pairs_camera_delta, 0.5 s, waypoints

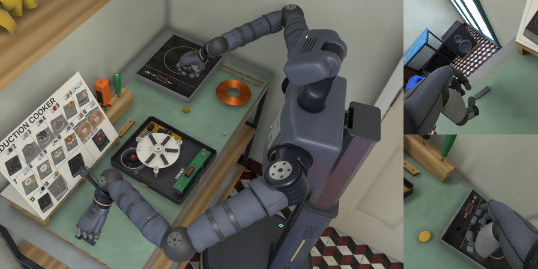R -57 -239 1815, -8 61 79, -91 -38 19, 7, tips 18 31 106, 18 63 108, 6 43 74, -10 40 66, -21 39 60. L -362 316 1445, -8 61 79, 57 -62 54, 7, tips 17 -31 106, 18 -63 108, 6 -43 74, -10 -40 66, -22 -39 60. Base. Camera 2253, 8 -61 -79

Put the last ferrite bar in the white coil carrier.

R: position x=+0 y=+0 z=+0 grip=-1 thumb thumb_x=+0 thumb_y=+0 thumb_z=+0 index index_x=+0 index_y=+0 index_z=+0 middle middle_x=+0 middle_y=+1 middle_z=-1 ring ring_x=+0 ring_y=+0 ring_z=+0 little little_x=+0 little_y=+0 little_z=+0 | L: position x=-13 y=+38 z=+28 rotation rx=+0.6 ry=-3.6 rz=-4.4 grip=+1 thumb thumb_x=+1 thumb_y=+0 thumb_z=+1 index index_x=+0 index_y=+0 index_z=+0 middle middle_x=+0 middle_y=+0 middle_z=+0 little little_x=+0 little_y=+0 little_z=+0 | base forward=+0 left=+0 turn_left=+0.0
